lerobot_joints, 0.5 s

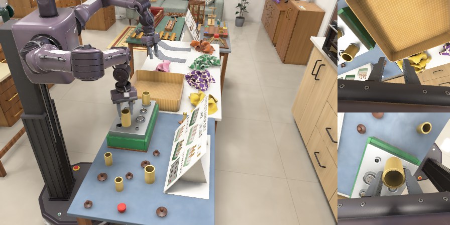R joints 107 40 -114 126 -72 3 63, 365 -136 214, 0 0 -100, -93 -36 0, 43. L joints 122 70 -117 110 -74 11 90, 483 307 306, 20 -17 -96, 66 76 0, 36. Torso joints 800. Base. Camera 536 -1143 937, 2 81 -58, 100 -1 3
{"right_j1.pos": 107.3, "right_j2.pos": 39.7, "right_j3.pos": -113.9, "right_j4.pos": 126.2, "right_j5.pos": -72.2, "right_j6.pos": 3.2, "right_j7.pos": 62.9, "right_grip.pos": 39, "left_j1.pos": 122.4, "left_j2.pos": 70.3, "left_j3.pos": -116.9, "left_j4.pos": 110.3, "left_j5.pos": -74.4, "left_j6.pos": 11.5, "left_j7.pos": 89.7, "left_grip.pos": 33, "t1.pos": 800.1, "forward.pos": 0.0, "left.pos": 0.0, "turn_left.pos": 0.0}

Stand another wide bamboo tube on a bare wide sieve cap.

{"right_j1.pos": 106.1, "right_j2.pos": 16.3, "right_j3.pos": -110.0, "right_j4.pos": 117.0, "right_j5.pos": -69.4, "right_j6.pos": 6.7, "right_j7.pos": 77.9, "right_grip.pos": 32, "left_j1.pos": 122.6, "left_j2.pos": 70.3, "left_j3.pos": -116.8, "left_j4.pos": 110.4, "left_j5.pos": -74.5, "left_j6.pos": 11.5, "left_j7.pos": 89.7, "left_grip.pos": 33, "t1.pos": 799.1, "forward.pos": 0.0, "left.pos": 0.0, "turn_left.pos": 0.0}
